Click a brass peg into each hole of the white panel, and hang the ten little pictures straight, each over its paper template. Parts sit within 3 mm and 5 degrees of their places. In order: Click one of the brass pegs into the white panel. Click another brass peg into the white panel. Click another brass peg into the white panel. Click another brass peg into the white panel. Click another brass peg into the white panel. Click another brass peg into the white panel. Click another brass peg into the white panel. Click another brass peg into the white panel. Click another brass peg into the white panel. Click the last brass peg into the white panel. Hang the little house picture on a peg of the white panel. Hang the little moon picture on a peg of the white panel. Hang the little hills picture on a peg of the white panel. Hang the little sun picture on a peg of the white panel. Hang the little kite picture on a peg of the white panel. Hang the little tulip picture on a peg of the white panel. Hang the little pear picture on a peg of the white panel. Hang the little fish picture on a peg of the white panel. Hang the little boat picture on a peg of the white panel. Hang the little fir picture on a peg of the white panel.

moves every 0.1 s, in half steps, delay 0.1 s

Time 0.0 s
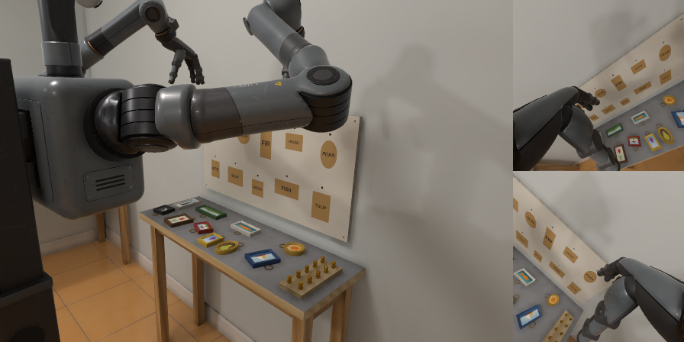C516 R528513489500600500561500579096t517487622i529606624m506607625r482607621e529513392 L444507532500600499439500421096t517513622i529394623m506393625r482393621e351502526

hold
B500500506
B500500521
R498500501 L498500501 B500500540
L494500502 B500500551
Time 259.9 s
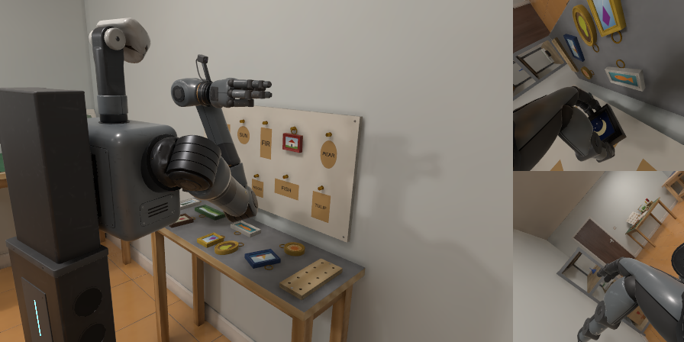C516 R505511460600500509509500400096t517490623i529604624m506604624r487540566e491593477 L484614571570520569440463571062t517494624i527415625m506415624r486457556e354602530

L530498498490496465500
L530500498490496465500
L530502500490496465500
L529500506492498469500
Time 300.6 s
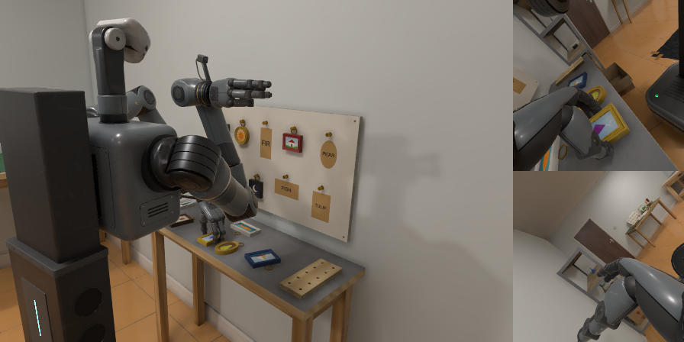C516 R505511460600500509509500400096t517490623i529604624m506604624r487540566e491593477 L463647537500600500429500571055t517491624i527420625m506420624r487460563e398527553

L498464501506500495500t502475497i499512499m500513497r500500497
L498472507512500489500
L495480514516502481500r500499497
L490488517521502477500
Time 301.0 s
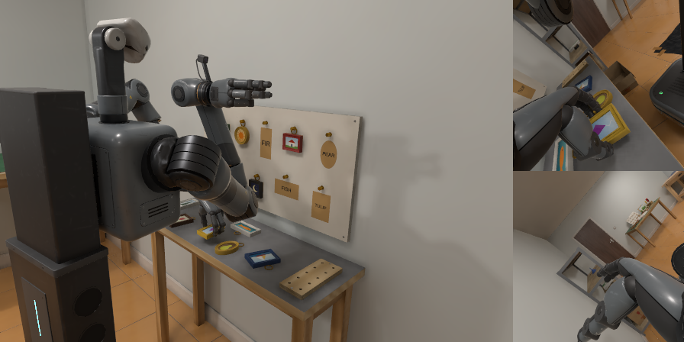C516 R505511460600500508508500400096t517490623i529604624m506604624r487540566e491593477 L463640538507600506430500571055t516491623i527420625m506420624r487460559e392522552

L490488520524500475500
L492486523526500474500r500499499
L493486528526500474500
L489486533526500474500
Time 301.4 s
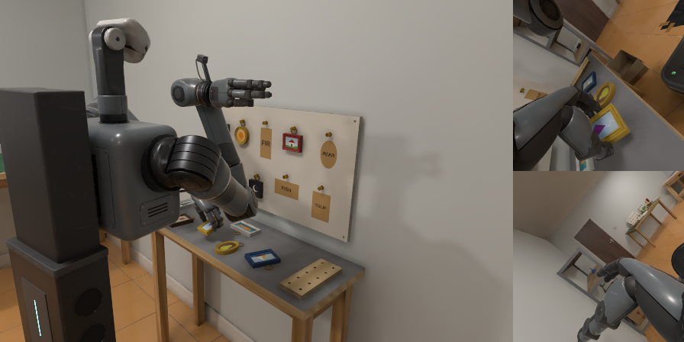C516 R505511460600500509509500400096t517490623i529604624m506604624r487540566e491593477 L462637543526594524430501572055t516491623i527420625m506420624r487458557e371530556

L488484538526500474500
L489482543526500474500
L489480545526500474500
L488478551526500474500
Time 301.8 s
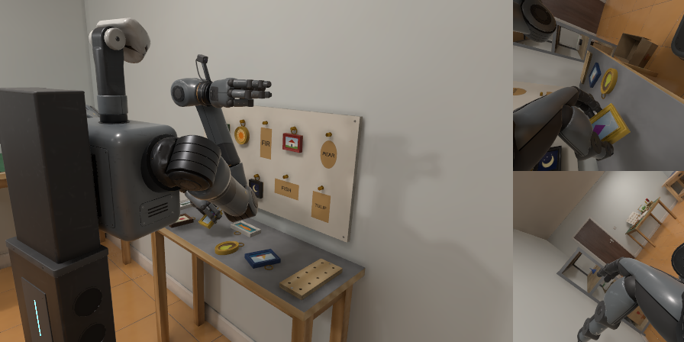C516 R505511460600500509509500400096t517490623i529604624m506604624r487540566e491593477 L460633552543581541430501572055t516491623i527420625m506420624r487458557e351545552

L488478555526500474500
L489476560526502474500t503474497r500499500
L489474567526502474500
L490472571526500474500
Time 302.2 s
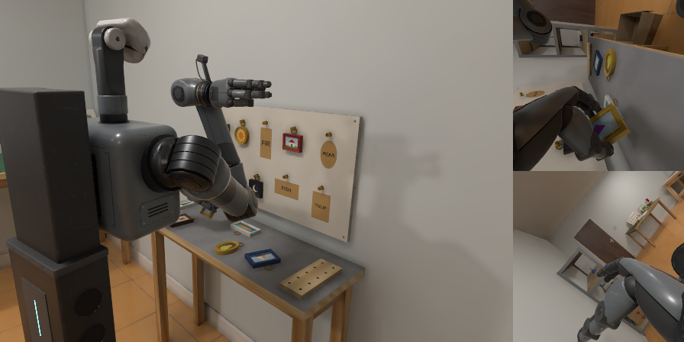C516 R505511460600500509509500400096t517490623i529604624m506604624r487540566e491593477 L458627566557562554431501572054t517491624i527420625m506420624r486457557e337559544

L489468577526500474500
L488466583526500474500
L488466588526500474500
L490464591526500474500
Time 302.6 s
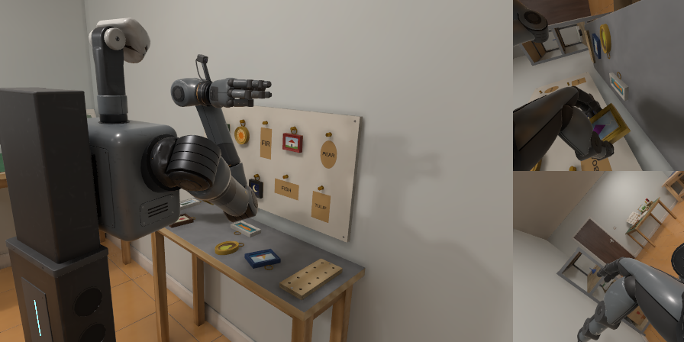C516 R505511460600500509509500400096t517490623i529604624m506604624r487540566e491593477 L456620581566541562431501573054t517491624i527420625m506420624r486457557e331571537

L491464593524498475500
L493464592522498476500
L494466591522500476500
L499470580520500480500
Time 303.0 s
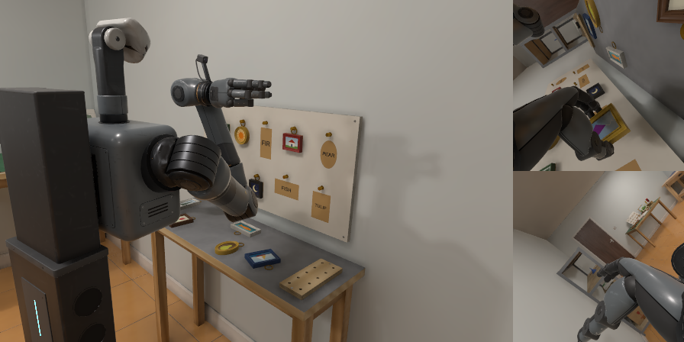C516 R505511460600500509509500400096t517490623i529604624m506604624r487540566e491593477 L454612602571516568431501572054t517491624i527420625m506420624r486457557e335581535

L502480558513498488500
L503488535508498494500
L502494513
hold
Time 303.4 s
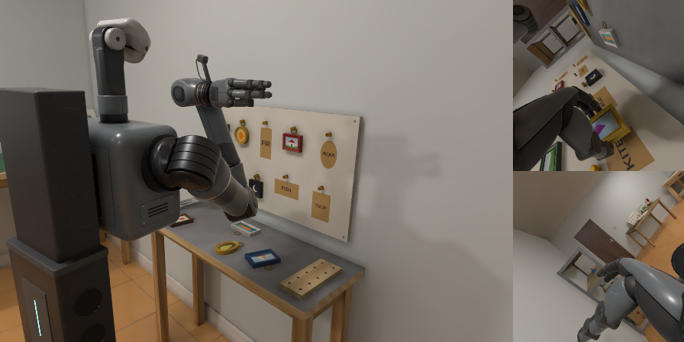C516 R505511460600500509509500400096t517490623i529604624m506604624r487540566e491593477 L454606616572501569431500572054t517491624i527420625m506420624r486457557e343586538

hold
hold
L493498510499500498500
L485496521
L478494528497500500500
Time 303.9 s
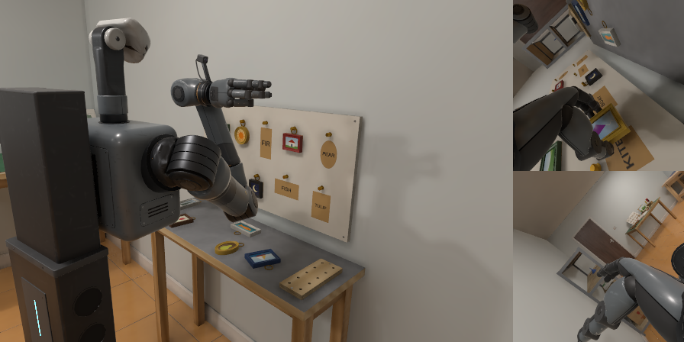C516 R505511460600500509509500400096t517490623i529604624m506604624r487540566e491593477 L454606617572501569431501572054t517491624i527420625m506420624r486457557e343586538

L475494533496498501500
L485496531
L499496526
L510500520498500501500
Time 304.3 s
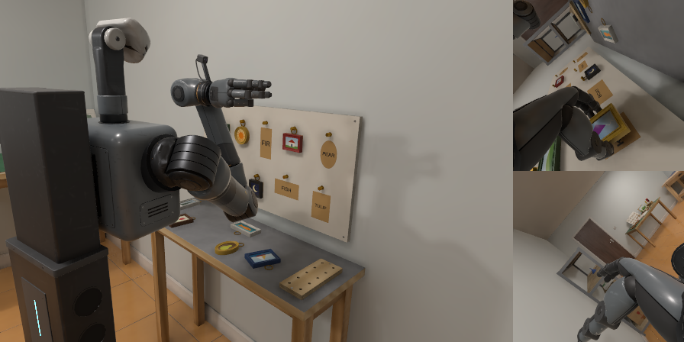C516 R505511460600500509509500400096t517490623i529604624m506604624r487540566e491593477 L449605623572502570430502572054t517491624i527420625m506420624r486457557e345583540

L515500517
L513506511
L508508507
L509508509
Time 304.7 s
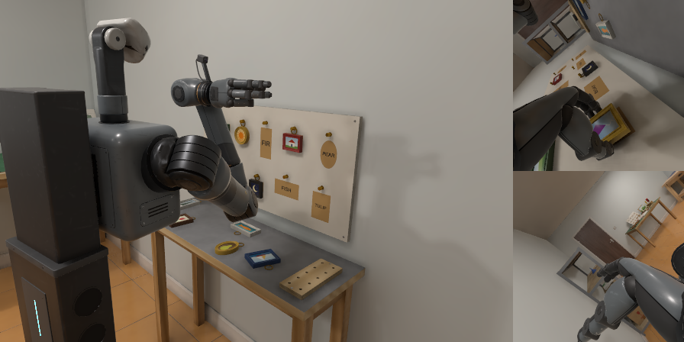C516 R505511460600500509509500400096t517490623i529604624m506604624r487540566e491593477 L452606627572503569431503572054t517491624i527420625m506420624r486457557e349583543

L510506510t501481498i499509499m500510498
L508504507t500494500i500503500m500503500
Lt500501500i500499500m500499500
Lt500501500
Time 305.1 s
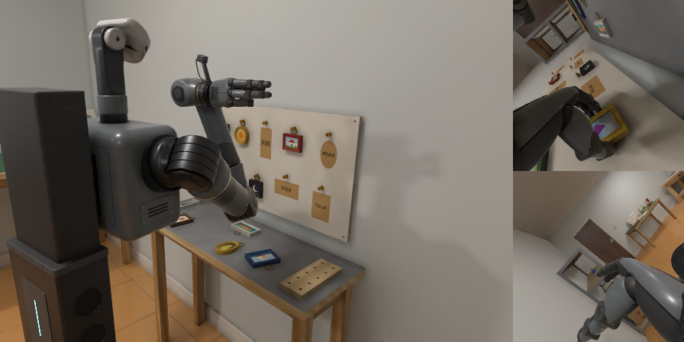C516 R505511460600500509509500400096t517490623i529604624m506604624r487540566e491593477 L454607629572503569431503572055t517492624i527420625m506420624r486457557e352584544

Lt500501500i500498500m500498500
Lt500502500i500498500m500498500
Lt500505500i501493500m500493500r500501501
Lt500509500i501489500m500486500r500501505
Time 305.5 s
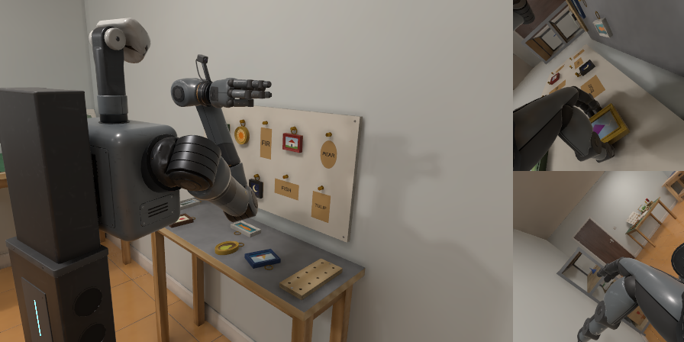C516 R505511460600500509509500400096t517490623i529604624m506604624r487540566e491593477 L454607629572503570430503572060t517494624i527418625m506418624r486457557e352584544

Lt500506500i501490500m500489500r500503507
Lm500492500r500502507
Lt500499500r500501505
Lt500499500
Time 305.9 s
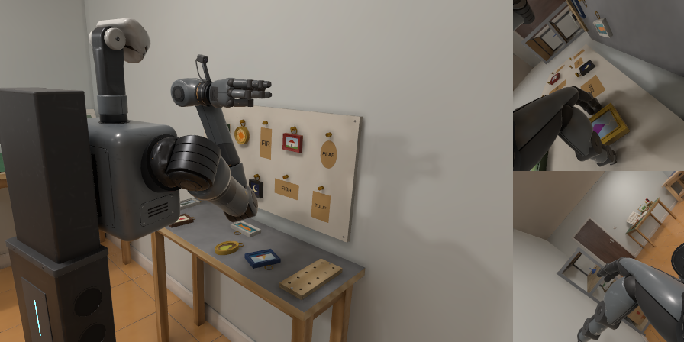C516 R505511460600500509509500400096t517490623i529604624m506604624r487540566e491593477 L454607629572503569430503572079t517502624i528406625m506406625r487460564e352584544

hold
Lm500501500
hold
R500498497 L498500497
R502494486500500507500 L488500487m500501500
R506490471499500516500e498468524 L474500474t500503500i500497500m500498500e461492487
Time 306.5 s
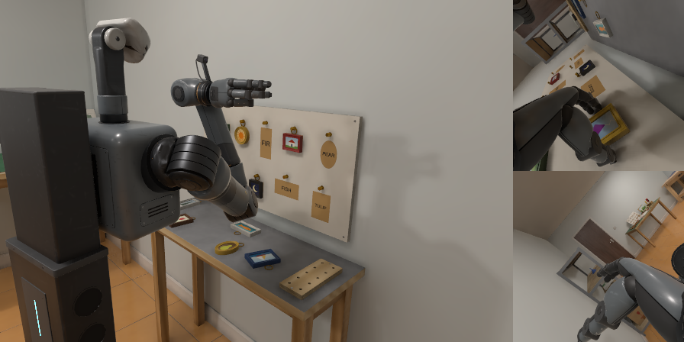C516 R505511460600500508508500400096t517490623i529604624m506604624r487540566e491592477 L454607629572503570430503572079t517501624i528406625m506405625r487460566e352584544

R510478446498500524500e508440539 L463500463497500502500t500505500i501495500m500495500
R515468422498500528500e513412548 L460500455493500508500
R519466407497500530500e507396547 L461500454487502517500
R520466401496500528500e522382536 L467502458482502523500t500501500
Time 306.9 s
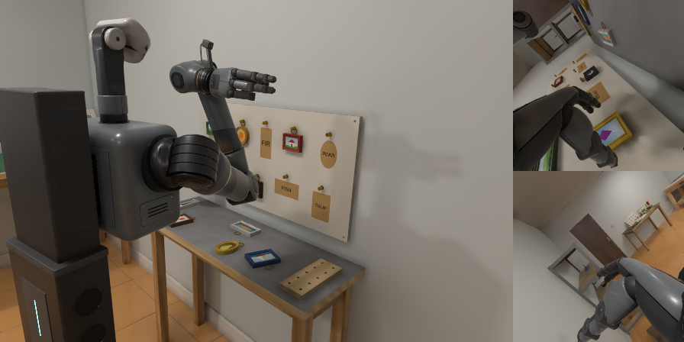C516 R507507449598517509509501400096t517489623i529604624m506604624r487540566e492580485 L446608622571507570430503571088t517505623i528401625m506401625r487460566e341581540

R520464399499500526500e523372528 L472506461479500525500
R522464397499500526500e508370521 L475508462477500526500
R521464400498502524500e509372506 L475510462478502528500e484460502
R521464400496502522500e536372481 L475512462477502526500e485436503
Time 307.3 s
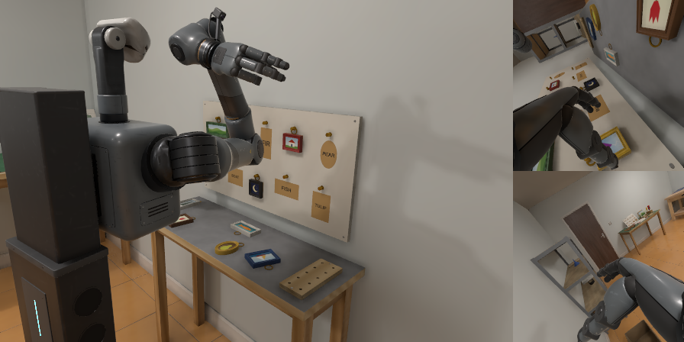C516 R511500427592538509509501400096t517490623i529604624m506604624r487540566e494552492 L440610612568530566430500572089t517506623i528401625m506400625r487460566e332567538

R523464399496502525500e540374466 L475516462477500526500
R525466398497502527500e516378461 L477516462477500526500
R521466403498500528500e505390462 L479520461477502526500
R518468415496500528500e506406454 L478520464477502526500
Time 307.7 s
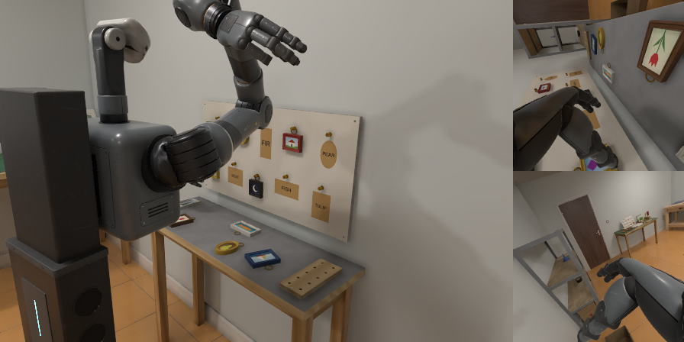C516 R516493405583556508509501400096t517490623i529604624m506604624r487540566e499524487 L434614603560554559431498572089t517506623i528401625m506400625r487460566e329555539

R514476441495502524500 L481522464476502528500
R512484462497502517500 L484524465476502528500
R508492484499502508500 L485528466476502525500
L485530469476502525500
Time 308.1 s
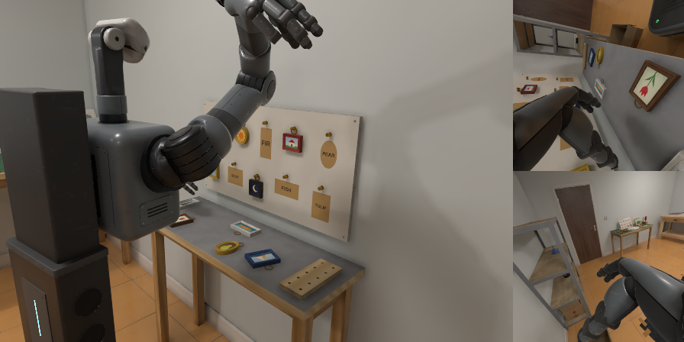C516 R518489391571570507509501400096t517490623i529604624m506604624r487540566e501509478 L429620595547575547433496574089t517506623i528401625m506400625r487460566e331548540

L486530471474504526500
L489530471474504526500
R500500500500500500500 L490532473477502526500
L492534476477502526500
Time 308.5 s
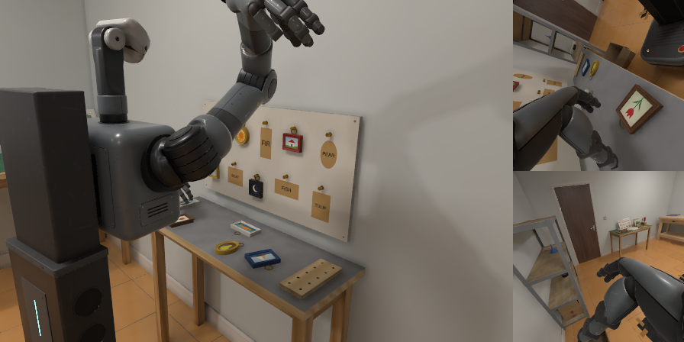C516 R518488391570571506508500400096t517490623i529604624m506604624r487540566e501508478 L425627588532590531436497576089t517506623i528401625m506400625r487460566e335548544

L493532480474502526500
L494532482474504526500
R500500500 L497536485476504525500
L499538488479502523500
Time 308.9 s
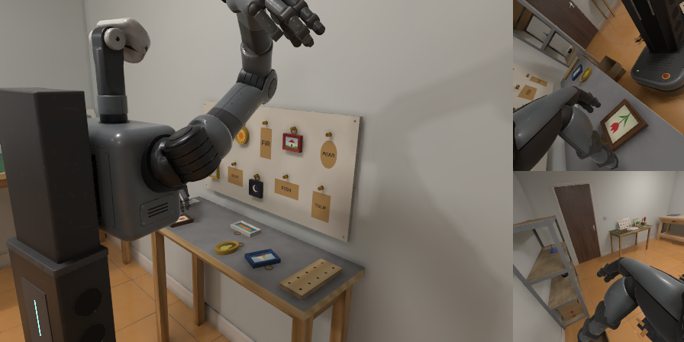C516 R518488390570571506508500400096t517490623i529604624m506604624r487540566e501508478 L423635582513598513438498578089t517506623i528401625m506400625r487460566e342551548

L500536493485502516500
L499534496490502510500
L498522497495500506500
hold
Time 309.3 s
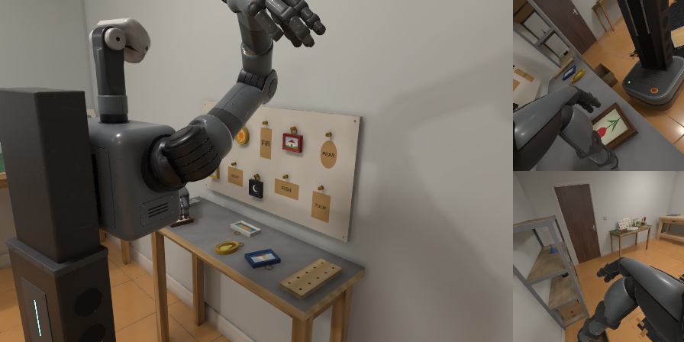C516 R519488390570571506508500400096t517490623i529604624m506604624r487540566e501508478 L422643580500600501440500580089t517506623i528401625m506400625r487460566e351556552

hold
hold
L503500500
L507504500
L509506499500500497500
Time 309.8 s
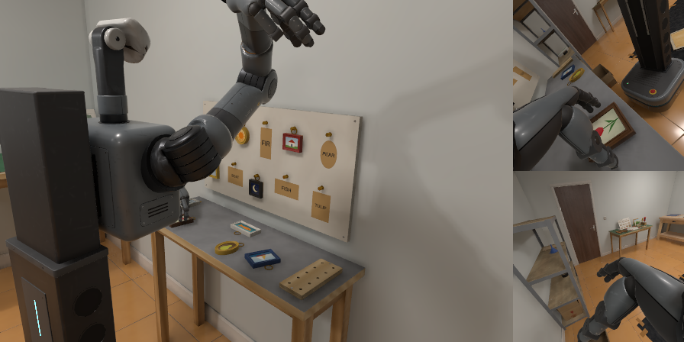C516 R518488390570571506508500400096t517490623i529604624m506604624r487540566e501508478 L422644580499600500439499580089t517506623i528401625m506400625r487460566e351557552

L508508497
L508508497
L506508498
L502510499
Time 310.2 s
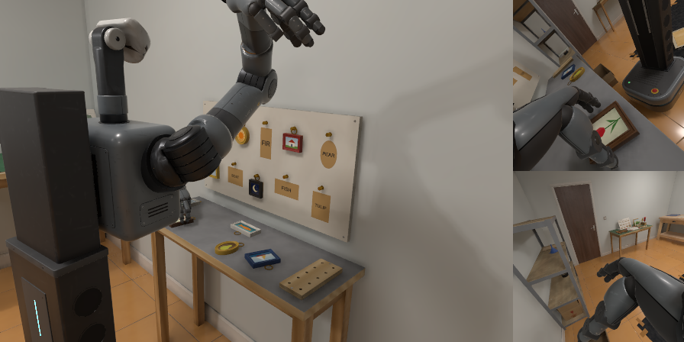C516 R518488390570571506508500400096t517490623i529604624m506604624r487540566e501508478 L424645580500600500439500580089t517506623i528401625m506400625r487460566e352558552

L500512500
L500512500
L500510500
L500510500
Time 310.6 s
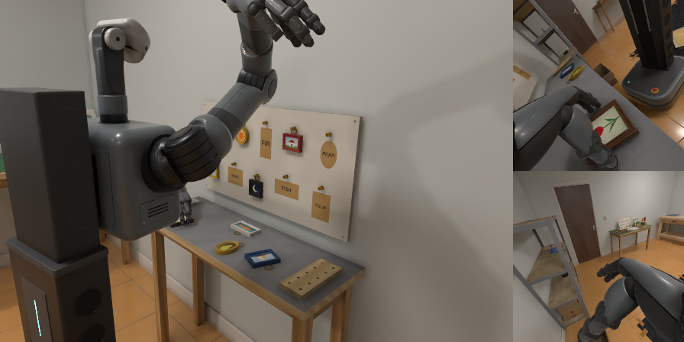C516 R518488390570571506508500400096t517490623i529604624m506604624r487540566e501508478 L424648579500600500439500580089t517506623i528401625m506400625r487460566e353560553

L500508500
L500504500
hold
hold
